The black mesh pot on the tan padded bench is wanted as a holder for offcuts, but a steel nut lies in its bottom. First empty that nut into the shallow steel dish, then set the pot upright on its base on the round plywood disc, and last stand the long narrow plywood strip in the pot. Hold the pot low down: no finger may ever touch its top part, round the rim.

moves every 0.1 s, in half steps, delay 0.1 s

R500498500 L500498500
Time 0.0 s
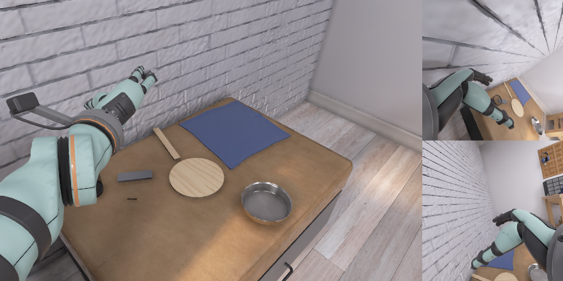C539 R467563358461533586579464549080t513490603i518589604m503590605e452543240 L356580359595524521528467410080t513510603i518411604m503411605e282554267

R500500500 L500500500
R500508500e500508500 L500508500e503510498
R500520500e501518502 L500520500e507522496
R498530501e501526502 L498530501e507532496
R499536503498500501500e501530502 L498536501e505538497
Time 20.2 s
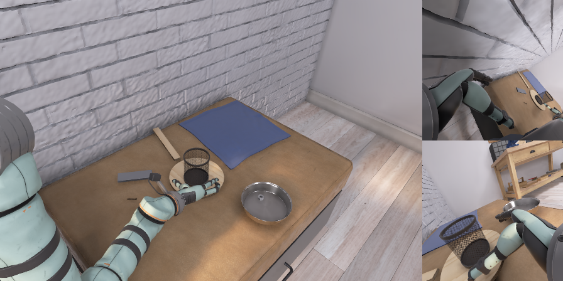C539 R498666407503539592600495499080t513477596i517600599m504601598e452632300 L356638359595525521528467410080t513510603i518411604m503411605e286607265

hold
Ri500501498
Rt500501501i500499499m500494501
Rt502504504i498496502m499472501
Rt502508505i497493503m500445485
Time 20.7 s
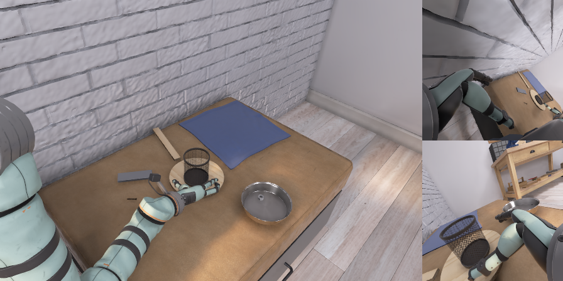C539 R498666407503539592600495499080t513478597i517598600m504598599e451632300 L356638359595525521528467410080t513510603i518411604m503411605e286607265

Rt500510506i496492503m501445468
Rt500509504m502465468
Rt499505502m502487479
hold
Rm500499495
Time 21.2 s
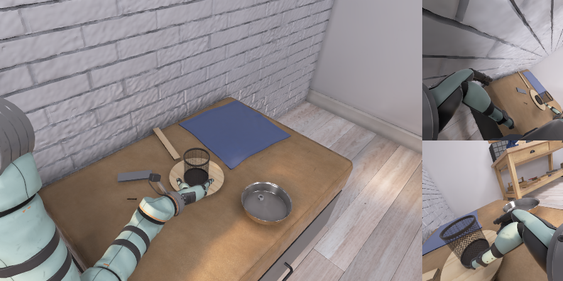C539 R498666407503539592600495499060t514489603i513587605m505537567e451632300 L356638359595525521528467410080t513510603i518411604m503411605e286607265

Rt499504501i500499500
R499488505t499512502i500493501
R497476514499498498500t500517501i500488500
R496456528497498499500t500514501e513500513
R495436543495496499500t500509500e515502526
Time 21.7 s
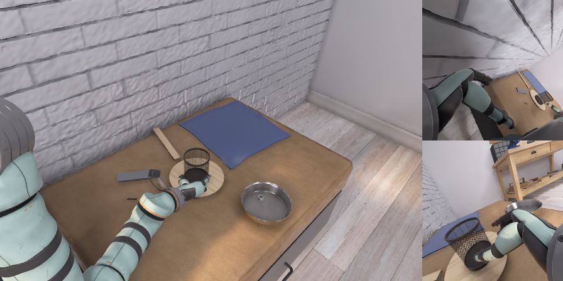C539 R498663409502539592600495500042t513502605i513575607m505537563e453632300 L356638359595525521528467410080t513510603i518411604m503411605e286607265

R490426557492494498500e534498538
R487426568491492496500t500503500i500499500e550494552
R481440581486488497500t500508499i500493500m500500499e554492568
R473460591481484495500t500499500i500498500e552488583
R463488590470478492500t500499500i500499500e550482589
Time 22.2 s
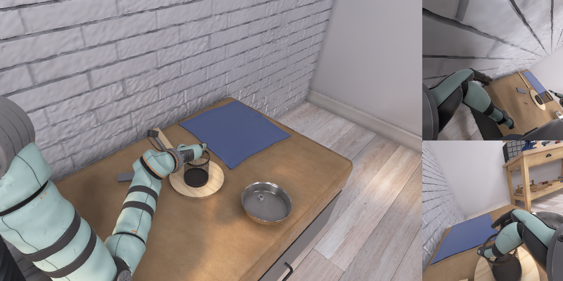C539 R494646428496548588599492508030t513511604i513570605m505537562e462631312 L356638359595525521528467410080t513510603i518411604m503411605e286607265

R453512586463472492500e547474591
R449536579458468492500
R449554570455466494500
R455560562457468495500
R461558556465472495500
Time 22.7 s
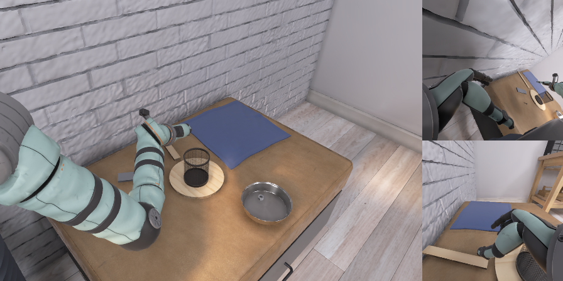C539 R480657450480577561592494538032t513508605i513570605m505537562e472625337 L356638359595525521528467410080t513510603i518411604m503411605e286607265

R473544544476478498500
R482526529484486500500
R490512515490494499500
R496502505496498500500
hold
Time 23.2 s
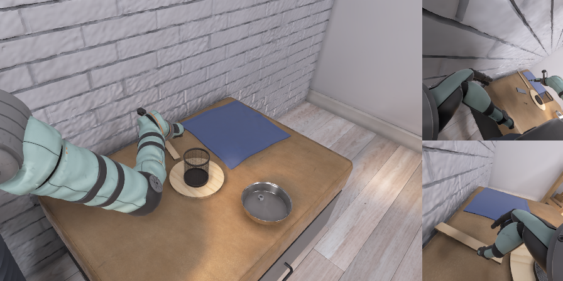C539 R475666458475587543586500551032t513508605i513570605m505537562e471620353 L356638359595525521528467410080t513510603i518411604m503411605e286607265

hold
R497508499t500504500i500496500
R497522502t500505500i500495500
R498538504502500499500i500495500
R498548504t500504500i500495500
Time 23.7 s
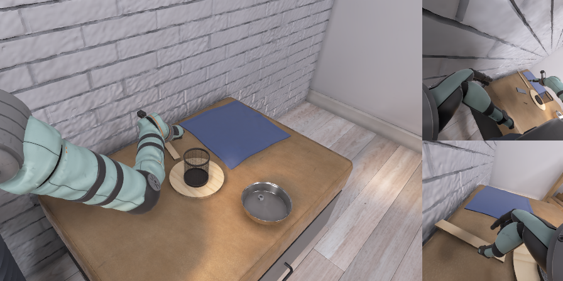C539 R474670459474587543586500551027t513512605i513567605m505537562e470620354 L356638359595525521528467410080t513510603i518411604m503411605e286607265

R497542502t500504500i500495500
R498532501t500504500i500495500
R497520499t500504500i500495500
R499510498t500504500i500496500e497496511
Rt500504500i500496500m500500501
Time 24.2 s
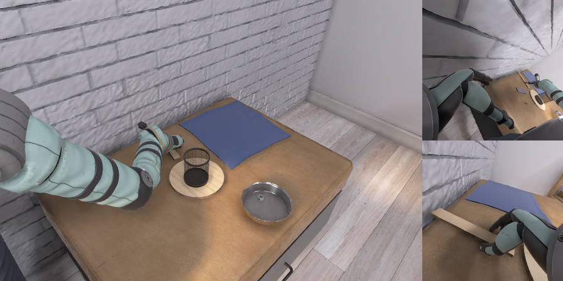C539 R474681460474586543586500551019t513517605i513560605m505537562e465621357 L356638359595525521528467410080t513510603i518411604m503411605e286607265

Rt499505500i499495500
R499498498t499505500
Rt499506500i500495500
Rt499506500i500494500
Rt499507499i500496500
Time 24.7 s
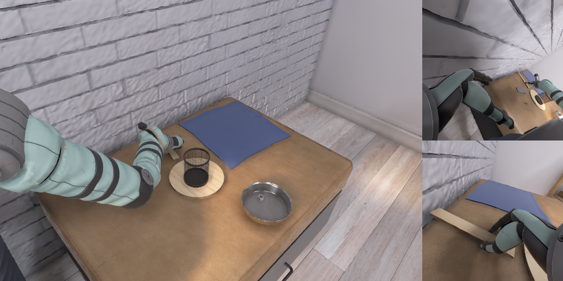C539 R474681459474586543586500551013t513520605i513555606m505537563e466620357 L356638359595525521528467410080t513510603i518411604m503411605e286607265

Rt500511497i501492497m500500499
Rt501526490i504478490m500500497
Rt503537481i507466480
Rt504540479i507465478m500500497
R500496500i507464478m500500497
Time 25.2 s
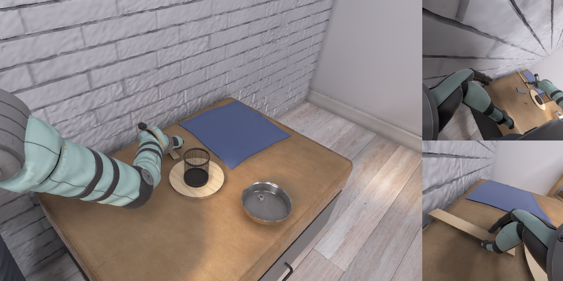C539 R474681459474586543586500551009t514523604i514553605m505537560e466620357 L356638359595525521528467410080t513510603i518411604m503411605e286607265

R500488500
R501478497t504536482i507466481m500500497
R502460496499500498500t503529487i505472486
R503444493497498495500t502522492i504478491m500500498
R509432488491492489500t502518494i503481493m500500498
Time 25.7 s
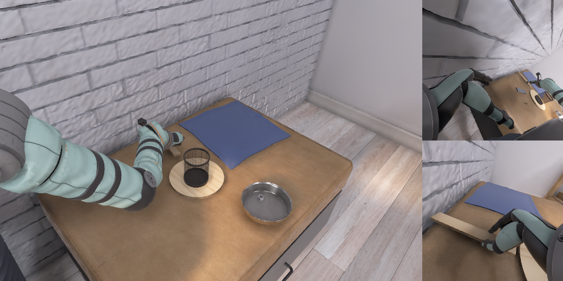C539 R474675459475587542586499551009t513523604i513553605m505537556e468620356 L356638359595525521528467410080t513510603i518411604m503411605e286607265

R516426479486488480500t503523492i504478491m500500498
R522424471478484471500t503527489i505474488m500500498e542474492
R528424465472480465500t503531487i506471485m500500498e546468496
R529424462470478462500t504534484i507468482m500501498
R529424459470478462500t504537481i508465479
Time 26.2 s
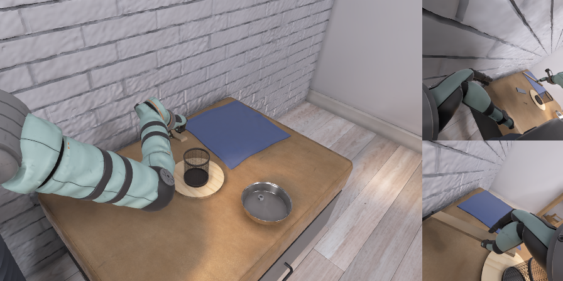C539 R480656451494597524576490564009t514523604i513553605m505537553e478615352 L356638359595525521528467410080t513510603i518411604m503411605e286607265

R529424459470478462500t504538480i508464478
R529426459469478460500
R532426460469476460500
R532426460469478460500e535456500
R531428458469478460500
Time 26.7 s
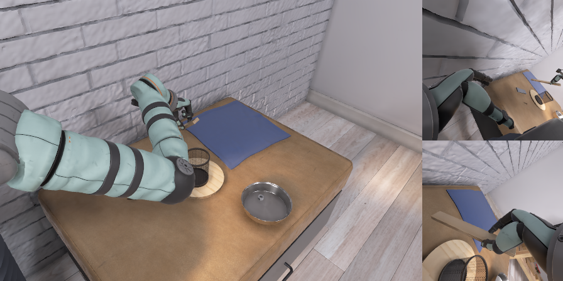C539 R490637440528596499555485582009t514523604i513553605m505538552e488606350 L356638359595525521528467410080t513510603i518411604m503411605e286607265

R529428459468478461500
R529432459468480461500
R530438457470480462500
R529452459472480465500
R526468466476484468500
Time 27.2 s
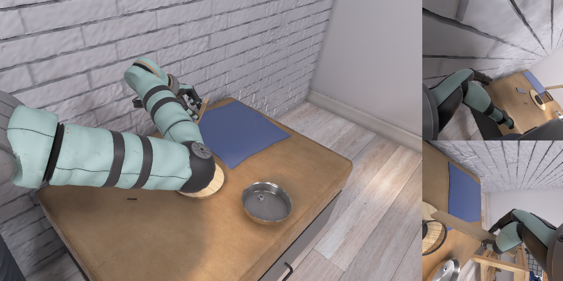C539 R499619428562577484533493594009t514523604i513553605m505538552e497595347 L356638359595525521528467410080t513510603i518411604m503411605e286607265

R518482475481488476500
R509492483489492486500t504532485i507469483
R504496491t503526490i505475488m500500499
R501496497499500498500t501518494i503482493
hold
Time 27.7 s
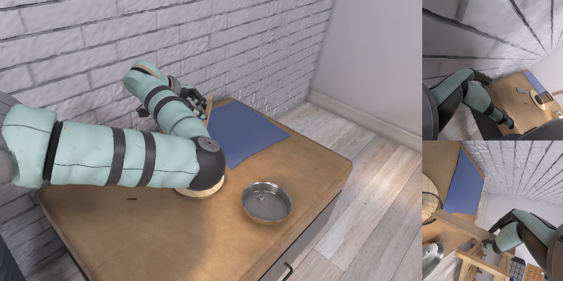C539 R503616424574565482524499597010t514523604i513553605m505538552e501589344 L356638359595525521528467410080t513510603i518411604m503411605e286607265

R499496498m500500501
R499498498
R500508496
R500524496e499502498
R501546495
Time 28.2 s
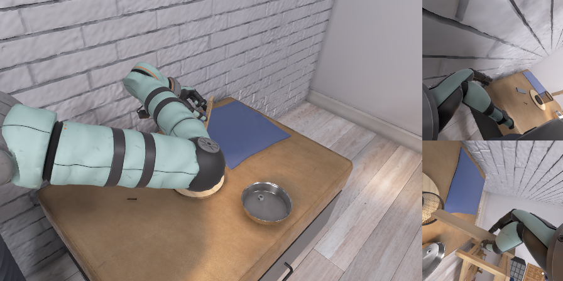C539 R504618423574564482524499597010t514523604i513553605m505538552e501589344 L356638359595525521528467410080t513510603i518411604m503411605e286607265

R502564496t501521493i504479492
R502576496500500500500t501519494i503481493
R502578496t501523492i503477490
R502564496t503527490i502474488
R501548497t504530487i505470485
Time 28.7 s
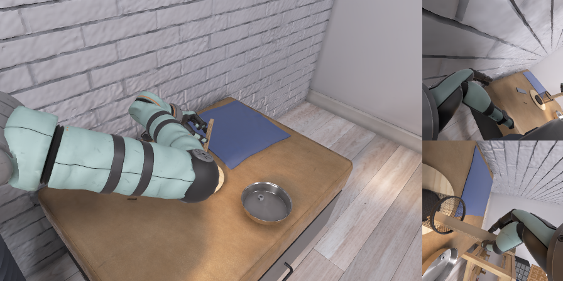C539 R505638423574564481524500597010t513523604i515553605m505538552e498595342 L356638359595525521528467410080t513510603i518411604m503411605e286607265

R501528497t505529488i503471485
R501512497t504522493i502478491m500500499
R499504498t504519494i503481493e501498506
Rt502519494
Rm500500501
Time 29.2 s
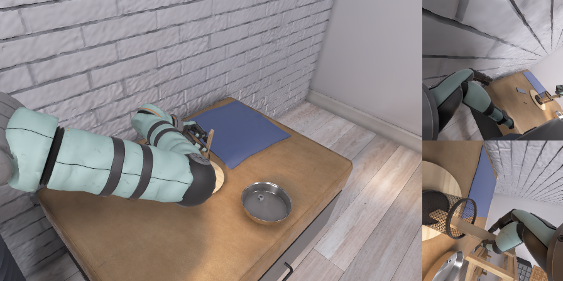C539 R505644423575564482524500597010t514523604i514553605m505538552e497597342 L356638359595525521528467410080t513510603i518411604m503411605e286607265

Rt502521493i503479491
Rt501515496i501485495
R501496497t500505499i499495499m500500499
Rt499500500i497501500
R502496499t500499500i500501500
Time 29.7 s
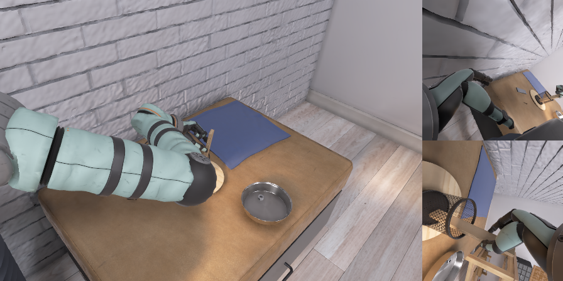C539 R505644423574564482524500597012t514522605i514554606m505538552e497597342 L356638359595525521528467410080t513510603i518411604m503411605e286607265

Rt500498500i500502500
Rt500498500i500502500
R497494499t500495500i500506500m500500502
R491488501t500491500i500511500m500499505
R482478501t499486500i499515500
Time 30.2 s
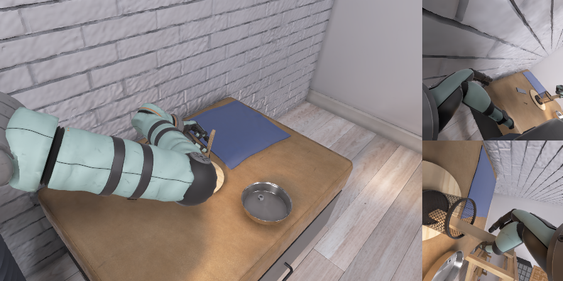C539 R505643423574564482524500597018t514518605i514559606m505538552e498597342 L356638359595525521528467410080t513510603i518411604m503411605e286607265

R468464505t499484500i499517500m500500505
R455452510t499482499i499517499m500500505
R445442514t500482498i500517498m500500505
R439434515m500499504
R442438511t500493499
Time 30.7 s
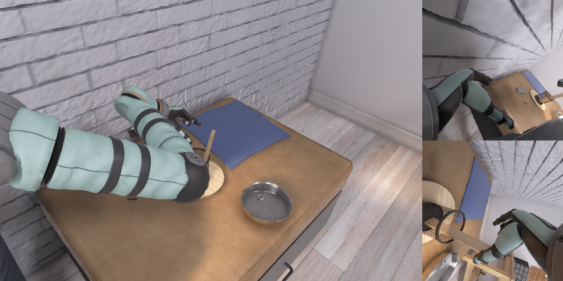C539 R494632425574565482524500597055t513494604i512586605m505537561e494600346 L356638359595525521528467410080t513510603i518411604m503411605e286607265

R451446511e470518536
R463460508e476510530
R477474504
R489486502
hold
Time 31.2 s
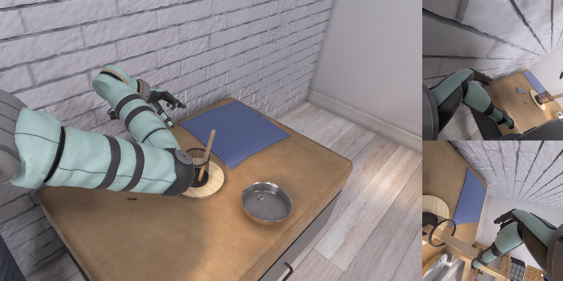C539 R484622428574564482524500597060t513489603i513589604m505536562e488605353 L356638359595525521528467410080t513510603i518411604m503411605e286607265

R499496498
hold
hold
hold
hold
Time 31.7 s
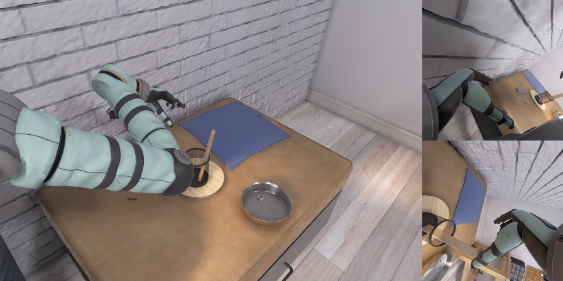C539 R483621428574564482524500597060t513489603i513589604m505536562e487605354 L356638359595525521528467410080t513510603i518411604m503411605e286607265

hold
hold
hold
hold
hold
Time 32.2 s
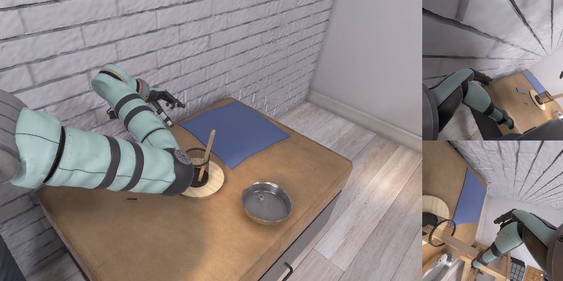C539 R483621428574564482524500597060t513489603i513589604m505536562e487605354 L356638359595525521528467410080t513510603i518411604m503411605e286607265

done
